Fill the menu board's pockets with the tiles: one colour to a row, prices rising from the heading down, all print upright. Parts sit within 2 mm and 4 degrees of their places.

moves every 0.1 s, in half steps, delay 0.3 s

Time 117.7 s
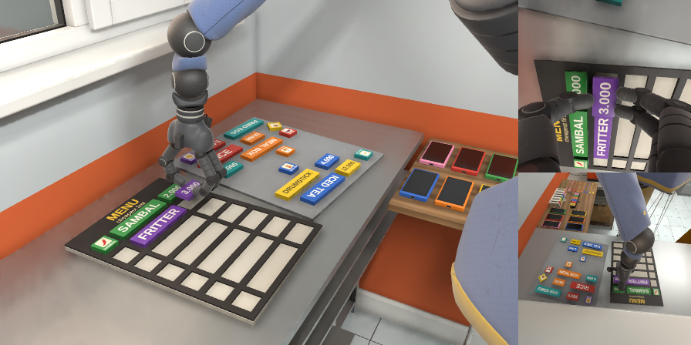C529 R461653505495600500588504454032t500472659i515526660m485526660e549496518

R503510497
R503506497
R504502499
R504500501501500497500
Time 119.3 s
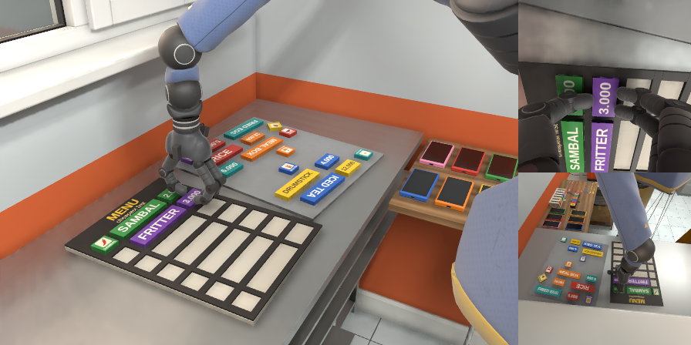C529 R461660505501600500589499454032t500472659i515527660m485526660e543501517

R514464504
R526462515
R540466525500502500500e539472502
R558472536
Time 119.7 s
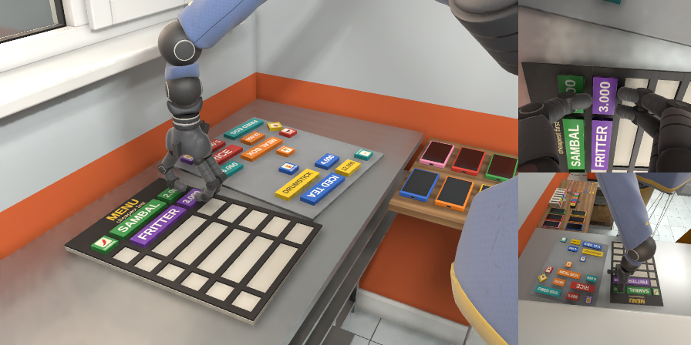C529 R462657506501600500589499454037t500469659i515529660m485529660e545500517

R574478546500504500500
R589482555
R598486561499504503500
R601490564499504503500e552458492
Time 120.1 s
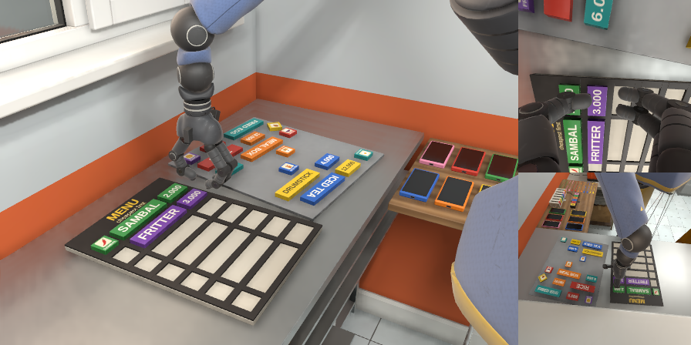C529 R469651511501600500588499453038t500469659i515529660m485529660e552493517

R601494564500504500500e548468493
R601500564500504500500e542474493
R601504564500504500500e535478493
R592506558500504500500e528486495
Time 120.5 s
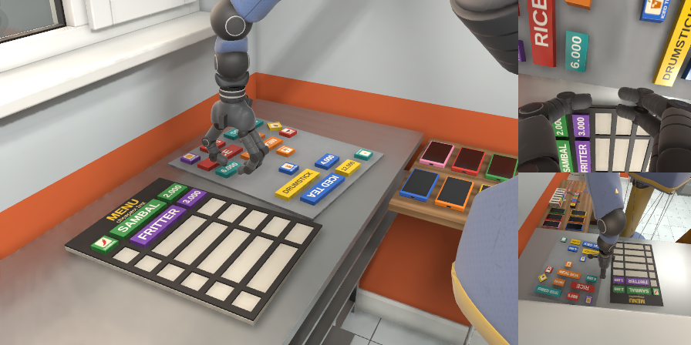C529 R488648523500600500587500450038t500469659i515530660m485529660e564481516

R584508551e525494498
R568510541502502499500
R552514531
R535512522500502500500
